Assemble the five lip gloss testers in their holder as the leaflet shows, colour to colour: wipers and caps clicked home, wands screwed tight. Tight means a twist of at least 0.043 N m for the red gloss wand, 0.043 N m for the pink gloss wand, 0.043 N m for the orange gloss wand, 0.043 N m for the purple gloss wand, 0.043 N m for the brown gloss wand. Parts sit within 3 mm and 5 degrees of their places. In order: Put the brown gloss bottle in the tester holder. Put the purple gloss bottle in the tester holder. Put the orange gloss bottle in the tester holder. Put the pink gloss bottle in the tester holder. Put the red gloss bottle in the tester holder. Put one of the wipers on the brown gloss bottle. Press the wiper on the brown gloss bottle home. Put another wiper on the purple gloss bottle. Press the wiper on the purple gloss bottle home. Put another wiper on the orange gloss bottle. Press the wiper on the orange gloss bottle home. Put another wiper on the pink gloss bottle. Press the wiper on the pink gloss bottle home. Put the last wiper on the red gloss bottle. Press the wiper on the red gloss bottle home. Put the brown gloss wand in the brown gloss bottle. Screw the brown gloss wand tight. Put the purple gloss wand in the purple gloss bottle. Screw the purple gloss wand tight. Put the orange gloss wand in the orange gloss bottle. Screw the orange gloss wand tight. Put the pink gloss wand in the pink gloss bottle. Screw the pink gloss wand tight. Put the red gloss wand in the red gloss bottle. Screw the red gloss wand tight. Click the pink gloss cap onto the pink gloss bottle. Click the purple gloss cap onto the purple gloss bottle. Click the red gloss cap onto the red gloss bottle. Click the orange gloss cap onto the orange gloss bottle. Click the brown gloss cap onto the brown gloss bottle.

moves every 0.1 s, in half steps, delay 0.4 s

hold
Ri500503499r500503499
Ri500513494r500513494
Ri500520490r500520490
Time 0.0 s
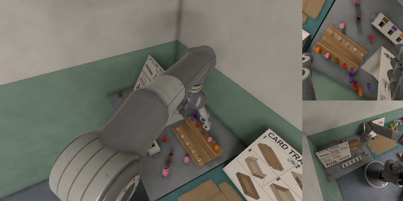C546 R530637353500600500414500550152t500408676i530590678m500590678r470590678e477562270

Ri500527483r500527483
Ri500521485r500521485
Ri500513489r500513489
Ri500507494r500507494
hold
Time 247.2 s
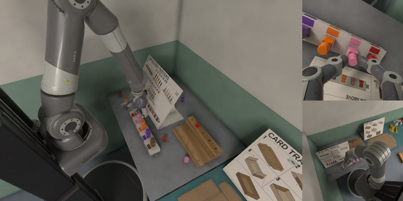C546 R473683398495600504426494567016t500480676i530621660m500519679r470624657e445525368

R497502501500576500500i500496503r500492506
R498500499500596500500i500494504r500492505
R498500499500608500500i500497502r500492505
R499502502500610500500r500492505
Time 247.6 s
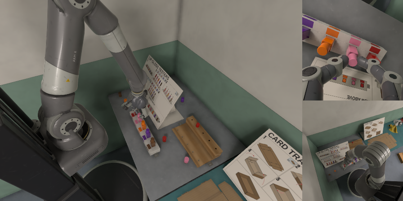C546 R473684398496600505435494575014t500481675i530613667m500518677r470615664e443525370

R500502500500610500500i500498501r500492505
R500500500500610500500e455506535
R498500499500608500500
R497502501498608499500i500497502r500499500
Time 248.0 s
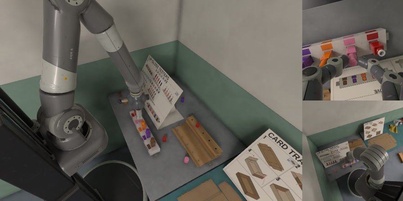C546 R473684399500600506504494600013t500481675i530608670m500518677r470606671e438525374

R499502502498610499500
R499500502500610500500
R499500502500610500500i500499500r500498501e443528553
R502502501500610500500
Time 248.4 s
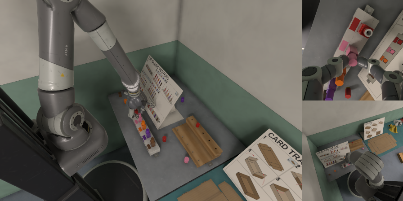C546 R473684398505600504577494563013t500481675i530605672m500518677r470599675e428527382

R501502503500608500500
R500500500500608500500i500497501r500498501e441548555
R500500500500610500500
R502502501498610499500i500495502r500499500
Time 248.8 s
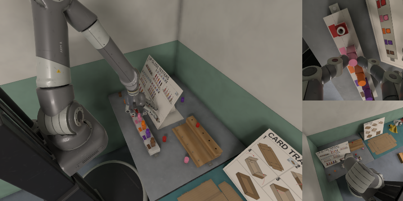C546 R473684399506600499598494483013t500481675i530602673m500518677r470598675e415532393

R502502501498610499500i500495502
R501502498500610500500
R501500498500598500500
R501502498500584500500
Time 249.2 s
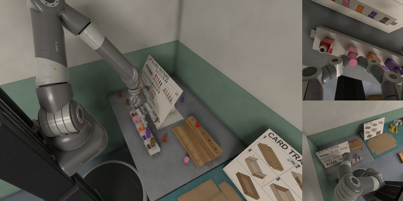C546 R473684399503600495553494415013t500481675i530600674m500518677r470596676e403544405

R503502499500556500500
R502500497500522500500
R502500497500504500500
hold
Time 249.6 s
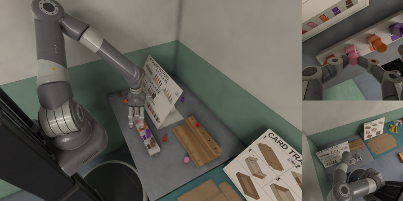C546 R473684399499600494477494403013t500481675i530596676m500517677r470595676e397554413

Rt500511496m500482493r500499500
Rt500505498m500491497
Rt500499500m500500501r500501500
Rt500498500m500501500r500501500
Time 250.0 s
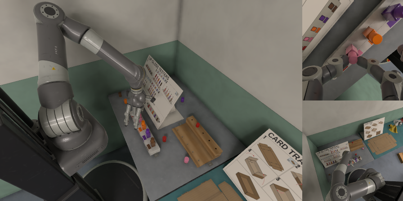C546 R473684399498600494460494408012t500482675i530595676m500517677r470595676e396556414

R501500498t500497500m500503500
Rt500496500m500504499
Rt500494500i500510495m500506500r500509495
Ri500517491r500517491
Ri500517490r500517490
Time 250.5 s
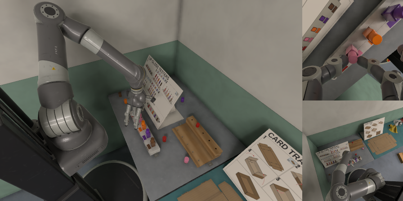C546 R473684399498600494461494408016t500479675i530595676m500519678r470596676e397556414

Ri500516489r500516489
Ri500513490r500511491
R500496500t500499500i500510492m500501500r500510492
R500490500
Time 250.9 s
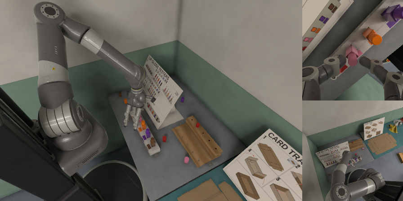C546 R473684399498600494461494408027t500474675i530610668m500524678r470611668e397556414

R498482499r500503497
R500476500
R504468498500494500500i500501499r500501499
R513458492500478500500r500503497
